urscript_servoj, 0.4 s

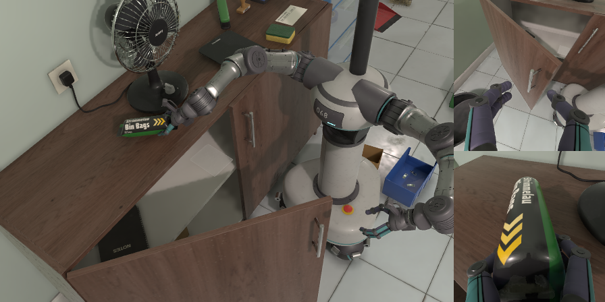R joints 127 13 29 47 99 63 -17, 536 -298 823, 54 -59 -60, -73 -68 0, 37, tips 0 -25 95, 8 27 97, -8 19 96. L joints 143 50 17 51 4 -86 4, 395 332 827, 34 -73 -59, -91 -42 0, 42, tips 0 27 97, 8 -26 97, -8 -26 97. Torso joints 16. Camera 938 554 1728, -39 -53 -75, -73 68 -10
servoj([2.2132, 0.2300, 0.5045, 0.8284, 1.7316, 1.0913, -0.2924]) # right
rq_move(142) # right
set_thumb([0.000, -0.025, 0.095]) # right
set_index([0.008, 0.027, 0.097]) # right
set_middle([-0.008, 0.019, 0.096]) # right
servoj([2.4950, 0.8807, 0.2983, 0.8907, 0.0681, -1.5082, 0.0644]) # left
rq_move(126) # left
set_thumb([0.000, 0.027, 0.097]) # left
set_index([0.008, -0.026, 0.097]) # left
set_middle([-0.008, -0.026, 0.097]) # left
set_torso([0.016])

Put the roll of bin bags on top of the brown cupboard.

servoj([2.2053, 0.2403, 0.4805, 0.9070, 1.6940, 1.0507, -0.2044]) # right
rq_move(188) # right
set_thumb([0.000, 0.006, 0.081]) # right
set_index([0.008, -0.004, 0.085]) # right
set_middle([-0.008, -0.012, 0.081]) # right
servoj([2.4958, 0.8812, 0.2981, 0.8924, 0.0682, -1.5069, 0.0646]) # left
rq_move(125) # left
